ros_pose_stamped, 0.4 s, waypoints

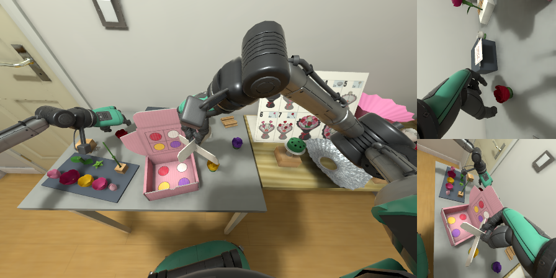R 376 -49 233, -1 -1 -100, 79 61 -1, 0, tips 16 40 124, 24 51 126, 6 52 125, -10 43 56, -22 42 51. L 651 241 68, 54 20 -82, -35 94 1, 38, tips 15 -10 125, 15 -83 125, 6 -44 74, -10 -40 66, -21 -39 60. Base. Camera 148 -19 488, 64 -18 -75, -23 -97 3
right_pose: {position: {x: 0.3762, y: -0.0492, z: 0.2332}, orientation: {x: -0.442, y: -0.897, z: 0.004, w: 0.001}}
right_gripper: {position: 0.0000}
right_thumb: {thumb_x: 0.0160, thumb_y: 0.0400, thumb_z: 0.1243}
right_index: {index_x: 0.0245, index_y: 0.0514, index_z: 0.1256}
right_middle: {middle_x: 0.0056, middle_y: 0.0522, middle_z: 0.1249}
right_ring: {ring_x: -0.0099, ring_y: 0.0435, ring_z: 0.0560}
right_little: {little_x: -0.0220, little_y: 0.0421, little_z: 0.0513}
left_pose: {position: {x: 0.6509, y: 0.2408, z: 0.0680}, orientation: {x: -0.166, y: 0.939, z: 0.056, w: 0.297}}
left_gripper: {position: 0.0384}
left_thumb: {thumb_x: 0.0153, thumb_y: -0.0102, thumb_z: 0.1245}
left_index: {index_x: 0.0155, index_y: -0.0834, index_z: 0.1253}
left_middle: {middle_x: 0.0061, middle_y: -0.0438, middle_z: 0.0744}
left_ring: {ring_x: -0.0096, ring_y: -0.0401, ring_z: 0.0663}
left_little: {little_x: -0.0208, little_y: -0.0390, little_z: 0.0596}
base: {forward: 0.0000, left: 0.0000, turn_left: 0.000}

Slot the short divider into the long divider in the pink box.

right_pose: {position: {x: 0.3785, y: 0.0002, z: 0.1902}, orientation: {x: -0.298, y: -0.955, z: -0.014, w: 0.004}}
right_thumb: {thumb_x: 0.0192, thumb_y: 0.0569, thumb_z: 0.1176}
right_index: {index_x: 0.0209, index_y: 0.0415, index_z: 0.1217}
right_middle: {middle_x: 0.0056, middle_y: 0.0441, middle_z: 0.1208}
right_ring: {ring_x: -0.0100, ring_y: 0.0432, ring_z: 0.0561}
right_little: {little_x: -0.0217, little_y: 0.0421, little_z: 0.0513}
left_pose: {position: {x: 0.6507, y: 0.2406, z: 0.0686}, orientation: {x: -0.166, y: 0.939, z: 0.056, w: 0.297}}
left_thumb: {thumb_x: 0.0153, thumb_y: -0.0103, thumb_z: 0.1246}
left_index: {index_x: 0.0154, index_y: -0.0832, index_z: 0.1253}
left_middle: {middle_x: 0.0061, middle_y: -0.0438, middle_z: 0.0745}
left_ring: {ring_x: -0.0097, ring_y: -0.0395, ring_z: 0.0662}
left_little: {little_x: -0.0206, little_y: -0.0390, little_z: 0.0597}
base: {forward: 0.0001, left: -0.0001, turn_left: 0.000}
